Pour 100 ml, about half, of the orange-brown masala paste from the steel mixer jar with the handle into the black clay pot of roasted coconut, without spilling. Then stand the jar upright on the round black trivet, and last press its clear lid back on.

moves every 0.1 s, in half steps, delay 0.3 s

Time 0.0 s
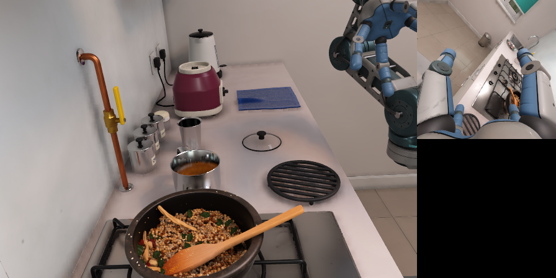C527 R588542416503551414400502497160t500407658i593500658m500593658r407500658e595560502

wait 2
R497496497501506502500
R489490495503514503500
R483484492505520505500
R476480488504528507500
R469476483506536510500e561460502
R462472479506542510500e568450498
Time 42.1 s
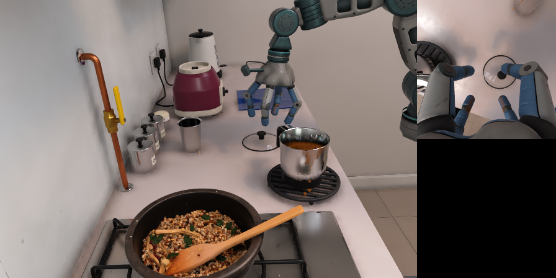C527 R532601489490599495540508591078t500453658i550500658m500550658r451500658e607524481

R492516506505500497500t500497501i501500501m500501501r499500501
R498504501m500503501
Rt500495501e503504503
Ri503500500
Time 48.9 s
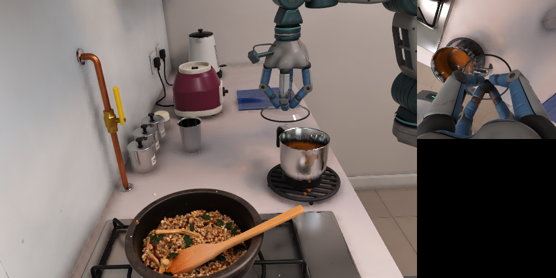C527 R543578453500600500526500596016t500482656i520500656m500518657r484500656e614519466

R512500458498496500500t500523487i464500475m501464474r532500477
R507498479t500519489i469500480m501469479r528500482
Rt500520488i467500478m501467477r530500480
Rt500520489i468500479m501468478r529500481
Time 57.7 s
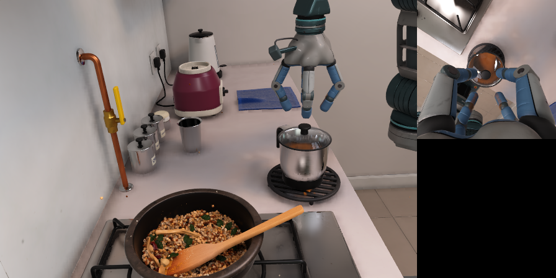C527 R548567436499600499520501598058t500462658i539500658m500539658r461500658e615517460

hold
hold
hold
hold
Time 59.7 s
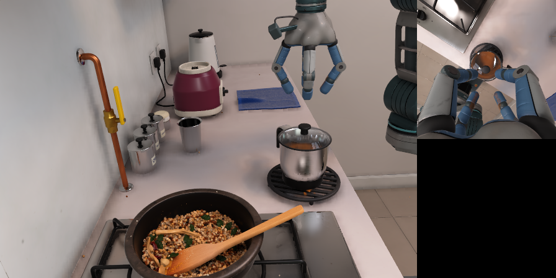C527 R548560436500600500520500598055t500463657i537500658m500537658r463500658e613517459

hold
hold
hold
hold
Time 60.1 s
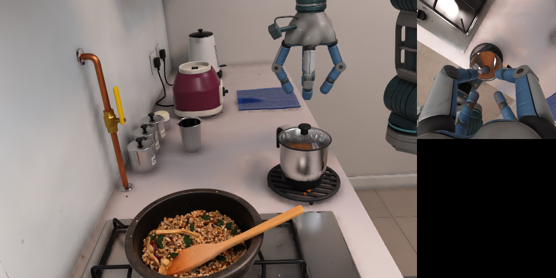C527 R548560436500600500520500598055t500463657i537500658m500537658r463500658e613517459

hold
hold
hold
hold
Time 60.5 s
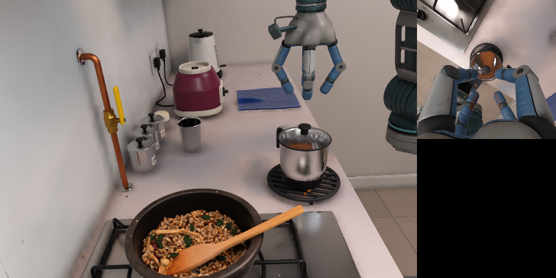C527 R548560436500600500520500598055t500463657i537500658m500537658r463500658e613517459

hold
hold
hold
hold
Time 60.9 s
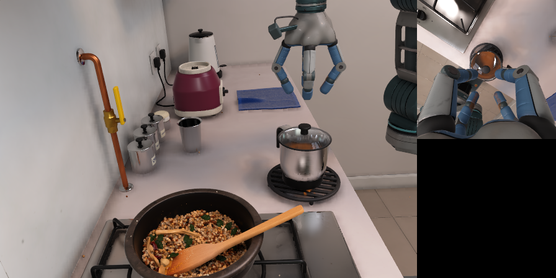C527 R548560436500600500520500598055t500463657i537500658m500537658r463500658e613517459

hold
hold
hold
hold
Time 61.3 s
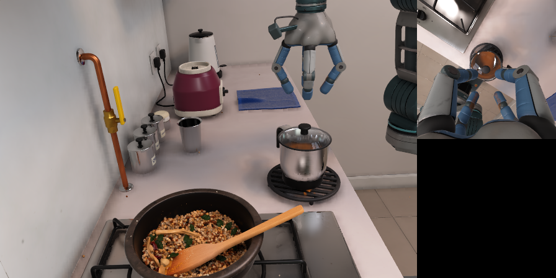C527 R548560436500600500520500598055t500463657i537500658m500537658r463500658e613517459

hold
hold
hold
hold
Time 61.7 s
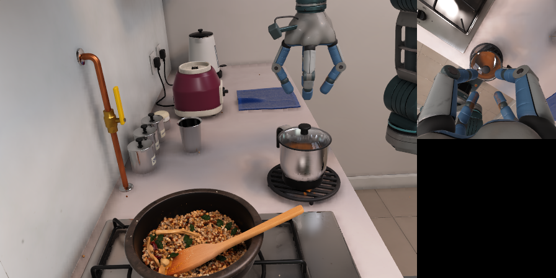C527 R548560436500600500520500598055t500463657i537500658m500537658r463500658e613517459

hold
hold
hold
hold
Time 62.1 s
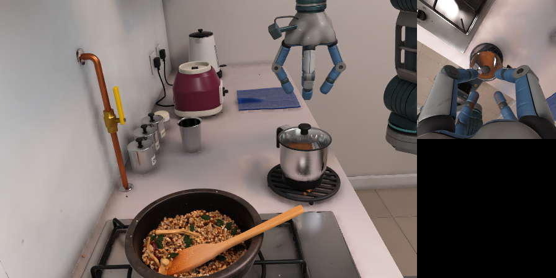C527 R548560436500600500520500598055t500463657i537500658m500537658r463500658e613517459

done
